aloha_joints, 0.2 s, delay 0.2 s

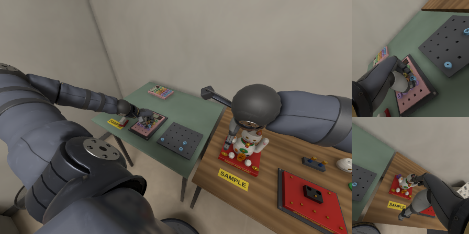R joints 107 5 -90 110 -110 95 -76, 433 85 270, 0 0 -100, 100 0 0, 96, tips 15 -12 123, 21 106 124, 4 106 125, -13 107 122, -28 104 102. L joints 35 107 -74 116 49 -16 49, 375 507 59, 2 1 -100, -100 -5 -2, 5, tips 15 -32 124, 16 -59 126, 6 -45 62, -10 -43 56, -22 -42 51. Torso joints 686. Base. Camera 110 56 601, 53 49 -69, 67 -74 0
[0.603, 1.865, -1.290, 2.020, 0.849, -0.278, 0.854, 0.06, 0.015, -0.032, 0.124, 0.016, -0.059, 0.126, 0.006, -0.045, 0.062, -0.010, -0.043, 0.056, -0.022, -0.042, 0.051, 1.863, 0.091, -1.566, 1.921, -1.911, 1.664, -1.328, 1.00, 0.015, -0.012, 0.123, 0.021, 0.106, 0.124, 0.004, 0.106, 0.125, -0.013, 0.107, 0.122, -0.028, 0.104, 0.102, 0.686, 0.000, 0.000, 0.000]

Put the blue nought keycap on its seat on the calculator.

[0.082, 1.988, -1.001, 1.929, 1.170, 0.078, 0.552, 0.00, 0.017, -0.047, 0.120, 0.018, -0.044, 0.121, 0.006, -0.045, 0.062, -0.010, -0.043, 0.056, -0.021, -0.042, 0.051, 1.864, 0.091, -1.565, 1.920, -1.910, 1.664, -1.330, 1.00, 0.015, -0.012, 0.123, 0.021, 0.106, 0.124, 0.004, 0.106, 0.125, -0.013, 0.107, 0.122, -0.028, 0.104, 0.102, 0.685, 0.000, 0.000, 0.000]
